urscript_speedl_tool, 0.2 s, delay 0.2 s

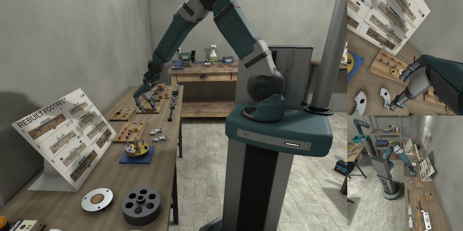R -160 356 941, 15 99 4, -90 12 41, 51, tips 11 -12 123, 21 54 125, 4 54 126. Base. Camera 508, -2 39 92, 100 4 0

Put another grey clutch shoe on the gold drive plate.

speedl(in_tool([0.005, -0.001, -0.005, 0.00, 0.00, 0.00]), a=5)
rq_move(121)
set_thumb([0.000, 0.000, 0.000])
set_index([0.000, 0.000, 0.000])
set_middle([0.000, 0.000, 0.000])
set_base([0.007, 0.000, -0.09])
